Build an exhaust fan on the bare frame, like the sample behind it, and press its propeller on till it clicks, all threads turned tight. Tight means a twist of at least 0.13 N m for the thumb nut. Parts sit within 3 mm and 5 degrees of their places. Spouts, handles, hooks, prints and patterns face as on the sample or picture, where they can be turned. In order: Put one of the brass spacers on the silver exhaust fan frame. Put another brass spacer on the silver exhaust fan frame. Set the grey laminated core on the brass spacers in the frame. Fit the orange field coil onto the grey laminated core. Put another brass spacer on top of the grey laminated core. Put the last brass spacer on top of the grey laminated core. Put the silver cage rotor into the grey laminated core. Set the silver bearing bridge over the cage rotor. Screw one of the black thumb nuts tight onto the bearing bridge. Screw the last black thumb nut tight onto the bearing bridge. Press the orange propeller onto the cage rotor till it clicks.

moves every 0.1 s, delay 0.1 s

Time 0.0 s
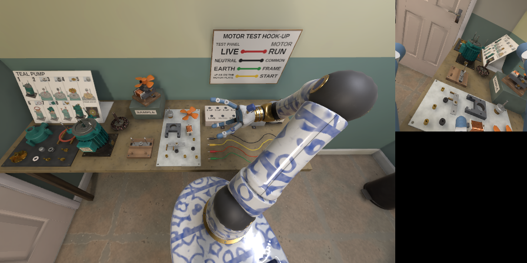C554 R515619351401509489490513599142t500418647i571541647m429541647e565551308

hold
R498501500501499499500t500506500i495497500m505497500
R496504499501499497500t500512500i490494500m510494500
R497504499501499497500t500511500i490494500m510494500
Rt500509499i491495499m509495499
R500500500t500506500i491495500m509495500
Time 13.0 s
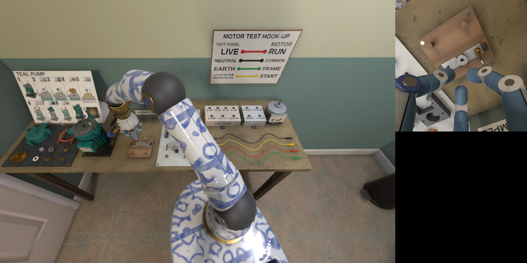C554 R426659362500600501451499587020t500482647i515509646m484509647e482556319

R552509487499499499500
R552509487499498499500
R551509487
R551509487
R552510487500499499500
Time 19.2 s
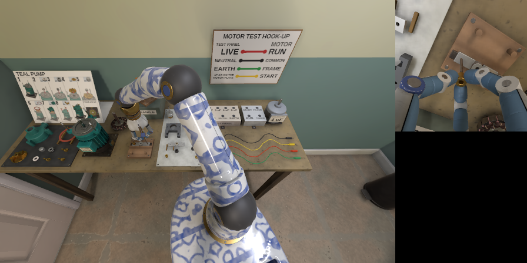C554 R430666366501600500400501501009t500487646i511506646m489505646e487560328

R500523500
R501524500
R501522500
R500518500
R500512500
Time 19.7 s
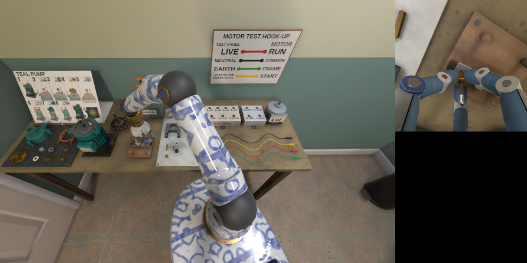C554 R430678366501600499400501501009t500487646i511506646m489505646e484566331

R500506500
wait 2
Rt500505498i495496497m506497497
Rt500502499i498499499m502499499
Rt500499500i501500500m499500500
Rt500499500i501501500m499500500
Rt500498500i502501500m498501500
hold
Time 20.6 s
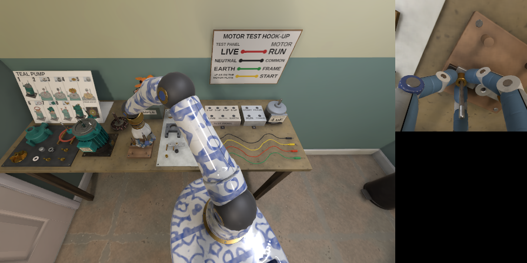C554 R430679366501600500400501501013t500485646i513507646m488506646e484567332

hold
Ri499500500
Ri499500500
hold
Rm499500500
hold
R500499500
R500491500
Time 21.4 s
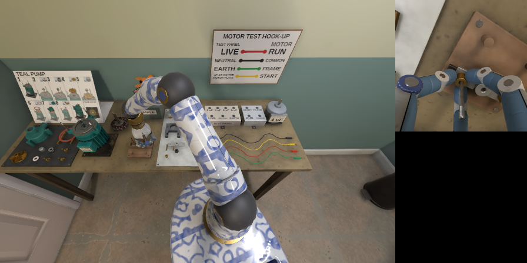C554 R430679366501600500400501501014t500485646i513508646m487507646e484567332

R500480500t500499500i501500500m499501500
R500467500
R502459501500501500500t500498501i502501501m499502501
R512461508500506500500
R524471517500511500500t500496501i504502501m497502501
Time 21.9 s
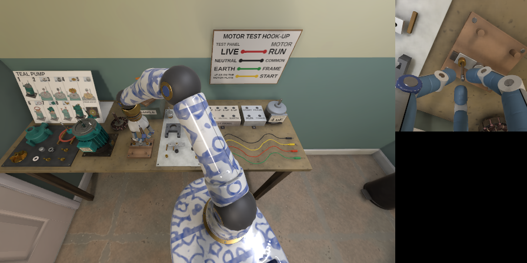C554 R432662367500600500400500505018t500483647i514508646m486508647e490558327

R533487524500515500500t500491500i508505500m492504500
R539501528500517500500t500486500i512507500m488507500
R541506530500518500500t500483500i515509500m485509500e519502511
R541507529500519499500t500483500i516509500m484510500
R538510526500517499500t500483500i516510500m483510500
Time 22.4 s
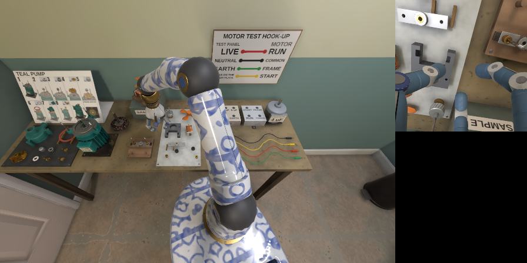C554 R453661382501600500407501537054t500464647i530517647m470517647e499556330

R531514522500514500500t500482500i516510500m483510500
R519516514500509500500t500482500i517510500m483509500
R508515506500504500500t500482500i517510500m483509500
R502511501
R501506500
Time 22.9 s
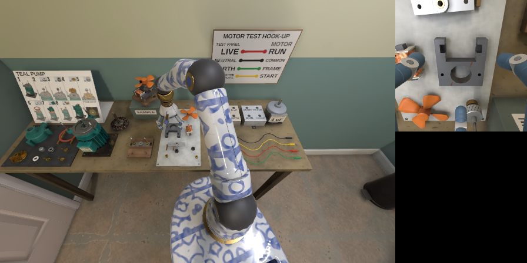C554 R463668388500600499414501551109t500437647i554531647m446531647e502560334

Rm498502499
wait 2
R500500500
R500501500
R500508500
R499516500
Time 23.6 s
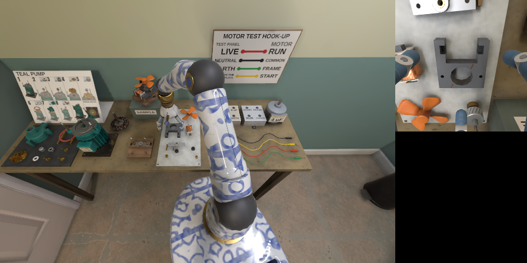C554 R463669388500600500414501551114t500435647i556533647m444533646e502561335

R499521500
R500523500
R500520500
R500515500
R500509500
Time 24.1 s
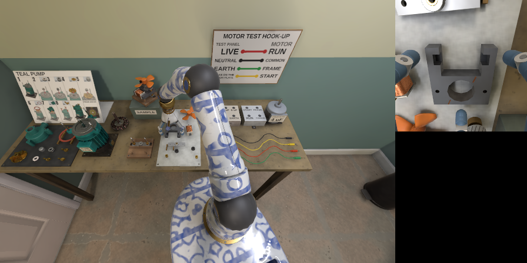C554 R462681388500600499414501551114t500435647i556533647m444533646e500566339

R500504500
hold
hold
R500500500t500504499i498499499m503498500
Rt500510499i494496499m508495500
Rt500512500i490494500m511493500
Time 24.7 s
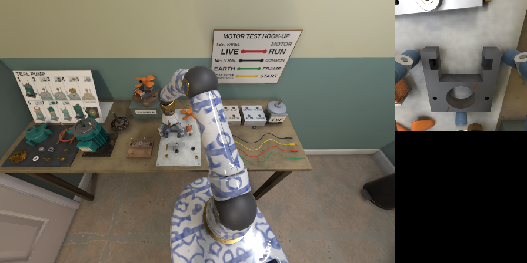C554 R462683388500600500414501550110t500438647i555532646m445532646e499567339

Rt500509500i490494500m509494500
Rt500495500i499499500m501499500
Rt500505501i486491500m514492500
Rt500518499i472483496m528484496
Rt500529496i461478490m538478490
Ri463479490
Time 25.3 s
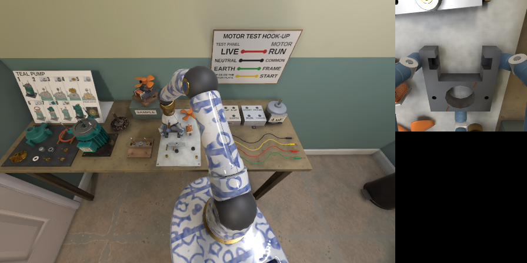C554 R462683388500600500414501550095t500442647i548527647m453526647e499567339

Rm536480490
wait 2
R500489500
R500477499
R497462498
R493452495
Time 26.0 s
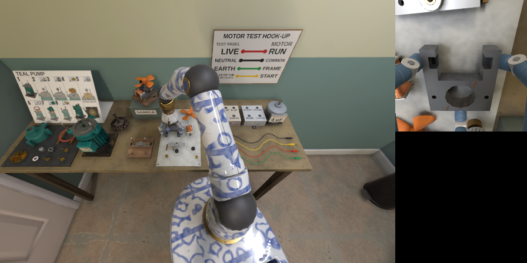C554 R462676388501600499414501551094t500443647i547527646m453526647e501562336

R480459486
R466471476
R459481471
R458486470
R457489470
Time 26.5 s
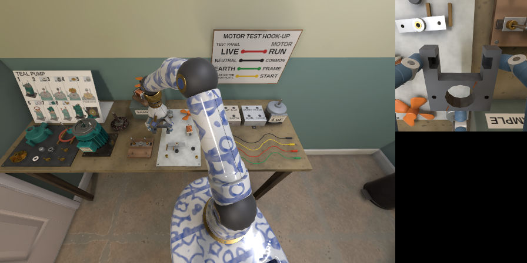C554 R447660377501600500414501551094t500443647i547527646m453526647e494556327

R457489469
R459489470i464478491
R463489473
R473495480
R483501487
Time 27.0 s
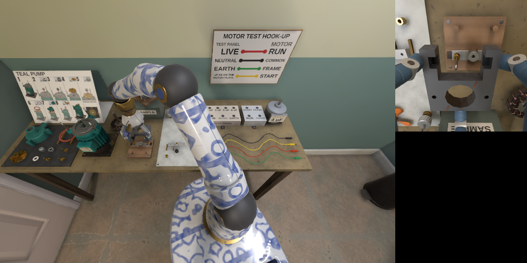C554 R424655362501600500414501551094t500443647i548527646m454526647e483557321

R493503494
R498502498
R500500500
hold
hold
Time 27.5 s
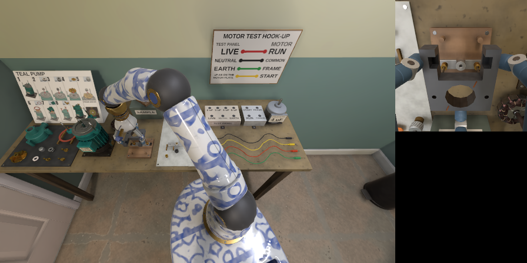C554 R421658360501600500414501551094t500443647i548527646m454526647e482558321

hold
R501498500501500500500i464477490m535481490
R501499500
R500503500
R500507501
R500509501
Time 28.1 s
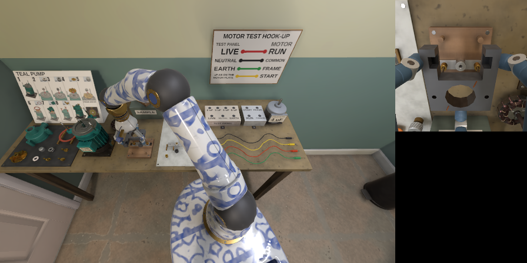C554 R421660360501600500414500551094t500443647i548527646m454526647e481559321

R501508500
R501509500
R501511500
R501515500
R500518500
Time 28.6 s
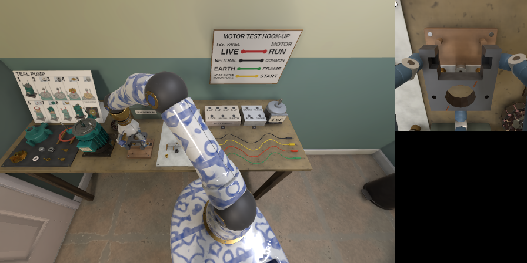C554 R421668360501600500414501551094t500443647i548527646m454526647e479562323

R500517499
R500513499
R500507500
R500502500
hold
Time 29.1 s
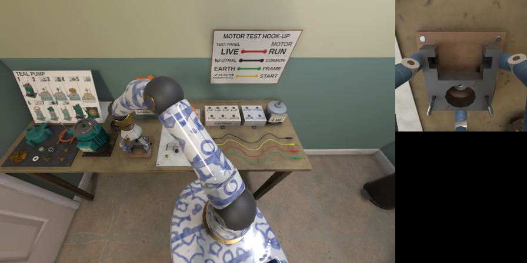C554 R421675360501600500414500550094t500443647i548527646m454526647e477565325

hold
R500501500t500514500i481488498m518490498
Rt500501500i500500501m500500501
Rt500499500i501501500m499501500
Rt500499500i501501500m499501500
Rt500499500i501501500m499501500
Rt500498500i502501500m498501500
Rt500495500i505503500m493504500
Rm494504500
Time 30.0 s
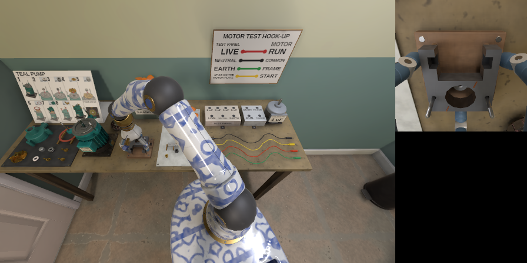C554 R421675360501600500414500550104t500438647i552529647m450529647e477565325

Rt500499500i502502500
hold
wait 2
R500490500
R502480501
R512475505501497502500
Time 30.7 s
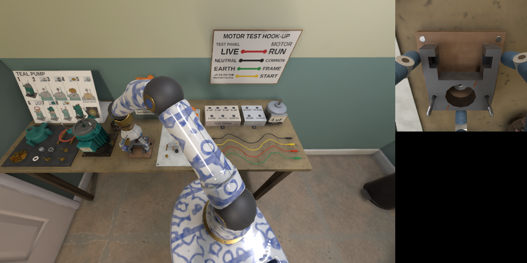C554 R421672360501600500414500551110t500437647i554531647m446532647e478563324

R524476510501493504500t500505500i498499500m501499500
R536485515500490505500t500511500i493496500m506496500
R544496519500488505500t500513500i490494500m509494500
R547502521501487506500t500509500i490494500m510495500
R548502520501486507500i490494500m510495500
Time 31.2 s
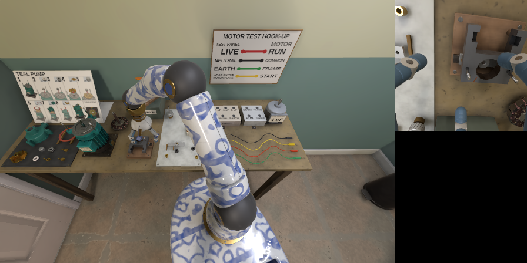C554 R438664367492600501407492535092t500448647i547527647m452527647e497554326

R548502520501486507500t500502500i496497500m509495500
R547502521501487506500t500503500i496497500m504497500e546500513
R547502521501487506500t500504500i497498500m503498500e546504513
R548502521500487506500t500501500i499500500m501500500
R548502520500487506500t500506499i492496498m510495498
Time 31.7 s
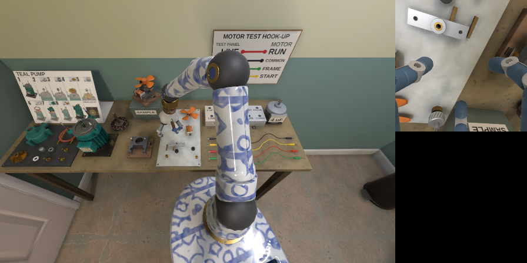C554 R464666379479598499403479510075t500454647i539522647m461523647e522554332

R547502520501487507500t500502500i499500500m501499500
R545502519501487506500t500506499i493496499m506496499
R540503517501489505500t500500501i502501501m496502501
R527506512501492504500t500499500m497502500
R516508506500495502500
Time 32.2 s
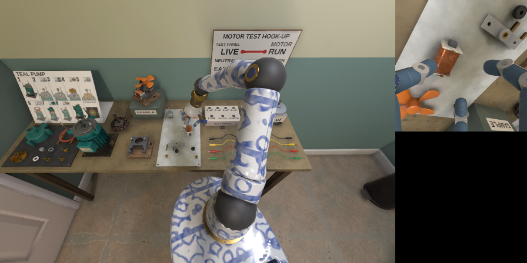C554 R488667388468595495406468487066t500458647i535520646m465520647e543561335

R507507503t500499500i502501500
R501505501
hold
hold
hold
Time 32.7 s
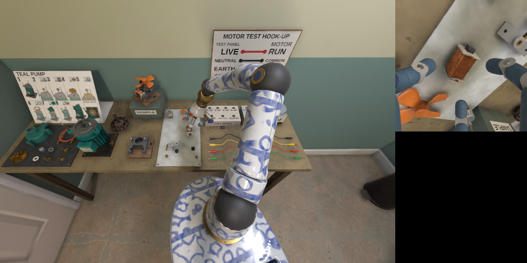C554 R490670389467594493407467484072t500456647i538522647m462522646e544563336

R501509500
R503518500
R502519500
R501517499
R500512500
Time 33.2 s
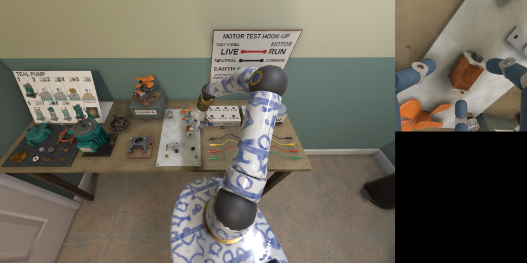C554 R491678389467594493407467484072t500456647i538522647m462522646e544568339

R500506500t500503500i498499500m502499500
R499502500t500508500i493496500m507496500
Rt500512500i490494500m510494500
R498500500t500508500i493496500m507496500
R498499499t500503499i495497499m504497499
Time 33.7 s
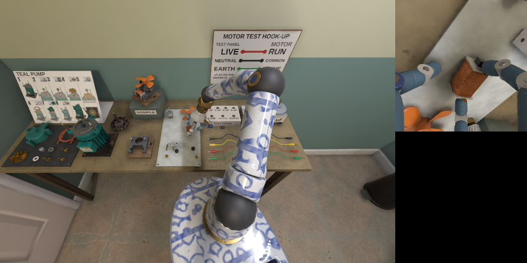C554 R491680389467594494407467484056t500467647i533518647m467518647e544569340

R498500499t500501499i493497498m507497498
R498500499t500501499
R498500500
R497500500
Rt500502499i492498498m508498498
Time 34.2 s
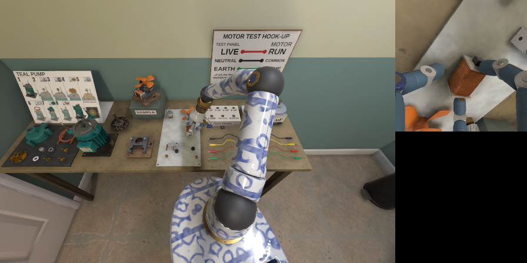C554 R489680389467594493407467484054t500468646i532516646m467516646e543568340

Ri491497498m509497498
Rt500503499i490497497m510497497
Rt500503499i489496497m511496497
Rt500503500i488496497m512496497
Rt500503499i487496496m513496496
Rt500503499i486495496m515495496
Rt500503499i485495496m516495496
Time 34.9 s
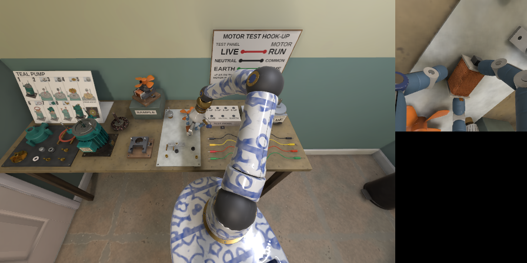C554 R489680389467594494407467484048t500473644i531514646m468514646e543568340

hold
Ri485496496
R500493500
R499484499500501500500
R490479491500508500500
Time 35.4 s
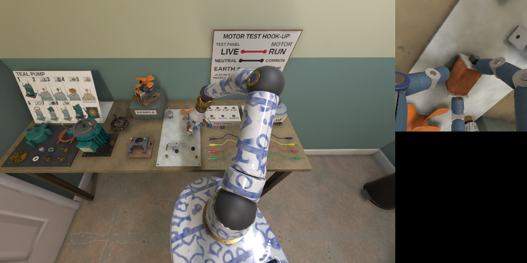C554 R489676389467594494407467485045t500475643i531511645m468512646e543566339

R479479480500516500500
R469483472500521500500
R465487468500525500500
R463489467500527501500
R462490467500528501500
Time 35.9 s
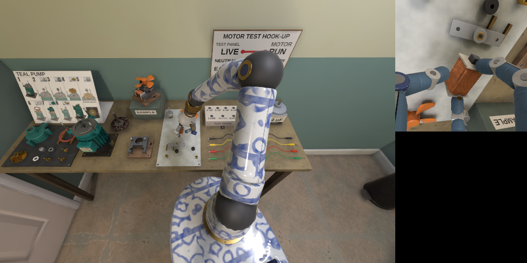C554 R473668375468594508409467524045t500475643i531511645m468512646e528550326

R461490468500528500500
R460490469500529499500
R459490472499530500500
R457489475499530501500e452493461
R457489478500530500500e455498462
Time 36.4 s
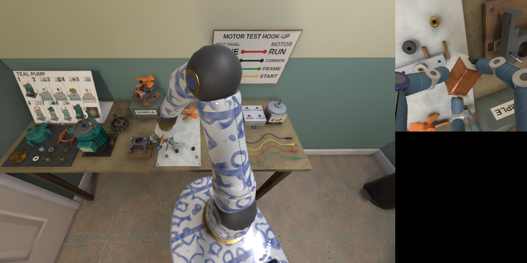C554 R451663360478594524436467570045t500475643i531511645m468512646e499541307

R458489481500530500500
R458489484501530500500
R457489486501530500500
R459492487501529500500
R463497488500526500500
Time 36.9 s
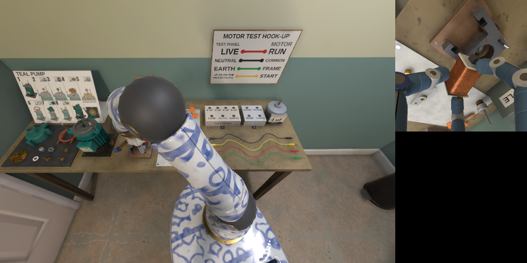C554 R428658352495594533484467593045t500475643i531511645m468512646e477545290

R475505492500518500500
R489512496501508501500
R497512499501503501500
R500506499
R500502500
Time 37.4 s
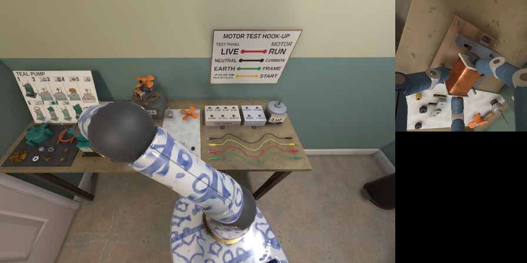C554 R421662350501594534502466594045t500475643i531511645m469512646e468551288

hold
hold
hold
R500505499501500500500
R500510499
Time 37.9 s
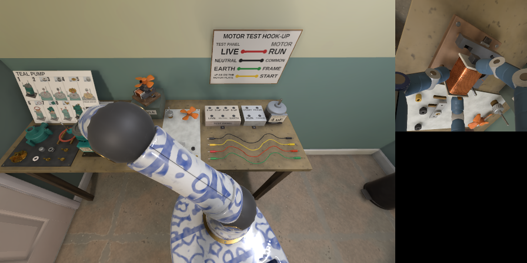C554 R421664350501594534501466594045t500475643i531511645m468512646e467552288

R499509499501501501500
R500507500
R501508500
R501510499
R500512500
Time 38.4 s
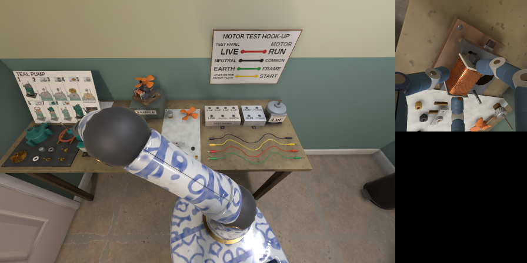C554 R421669350500594535503465594045t500475643i531511645m468512646e464554288

R500510500
R500508500
R500505500
hold
hold
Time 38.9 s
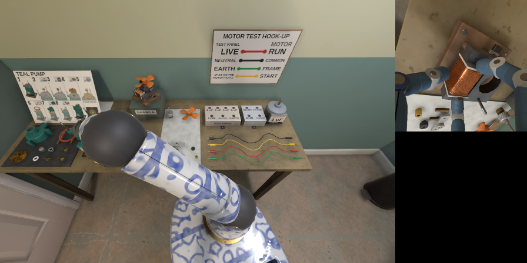C554 R421672350501594535503465594045t500475643i531511645m468512646e462556288

R500506500
R500510500
R500512500m515497496
R500512501
R501508501
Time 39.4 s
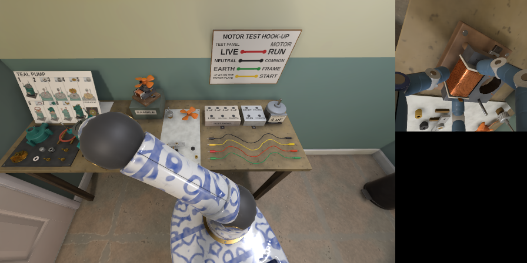C554 R420672350500593536503464593046t500475643i531513644m467514644e461557288

R501502501
R501500501
R500499501i486496497m515495497
R500499500t500496501i491498498m510498498
R500499500t500489502i499503500m501503500
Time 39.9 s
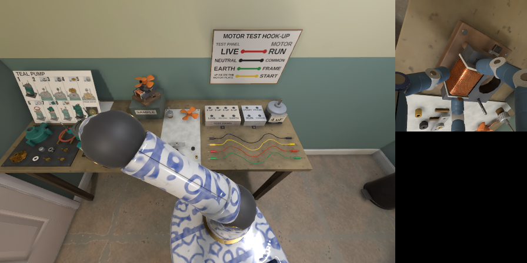C554 R421672350501594535503465593046t500475643i531511645m468512645e462556288

Rt500485503i505507501m495506501
Rt500487502i506508501m495507501
Rt500493501i505508501m495507501
Ri502505501m499505501
Ri500502500
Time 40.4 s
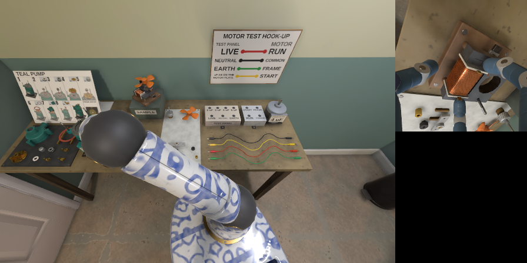C554 R421672350501594535503465594068t500459646i537520646m463520646e463556288

Rm501501500
Ri499500500
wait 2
R501491500
R504482500500499500500t500502500i498499500m502498500
R518483499498497499500t500508500i493496500m507496500
R533489499495495499500t500511500i490494500m510494500
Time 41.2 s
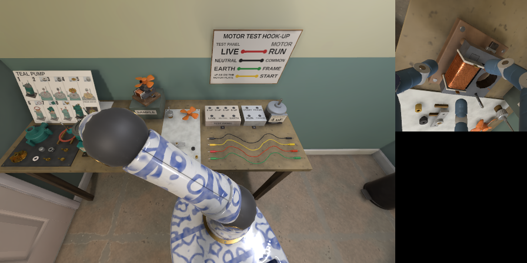C554 R423667350500594535501465594065t500460646i535520647m465520647e467551288

R543495500494493499500t500511500i490494500m510494500
R548500500493491498500t500511500i490494500m510494500
R549503499493491497500t500511500i490494500m510494500
R549503499493491498500t500502500i497498499m503498499
R550503499493491498500t500506498i491495497m509495497
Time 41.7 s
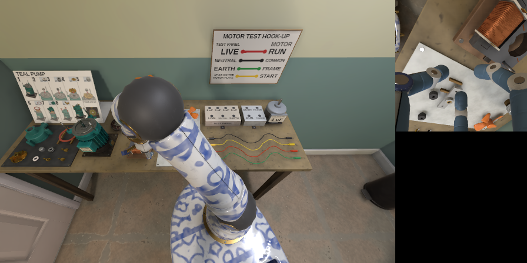C554 R448666349498597524486477596031t500477646i521512647m479512647e485542296

R550503499493492498500t500503500i497498500m503498500
R549503499493492498500t500504499i495497499m505498499
R549503499493491497500t500499501i501501501m499501501
R549503500493491497500t500501500i499499500m501499500
R549503500493491498500t500505498i493496497m507496497
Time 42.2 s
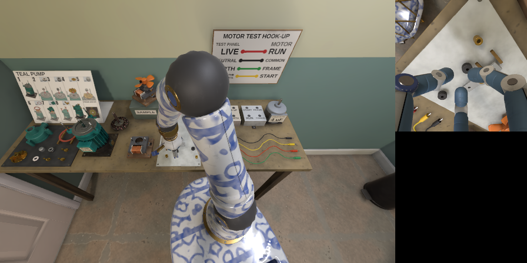C554 R475668347499599510469490594023t500480646i516509646m484510646e501538302

R546504499493492498500t500500501i499500500m500499500
R540504499494493498500t500504499i494497498m505497498
R528506500496495498500t500498501i504502502m496502502
R516508500498497499500t500499501i504502502
R506507500
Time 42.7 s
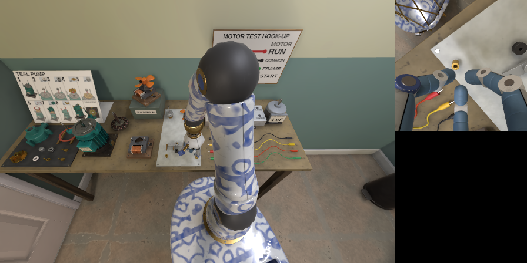C554 R496671346500600500457500590016t500483646i513508645m486508645e509538307

R502504500
R500502500
hold
R500500500
hold
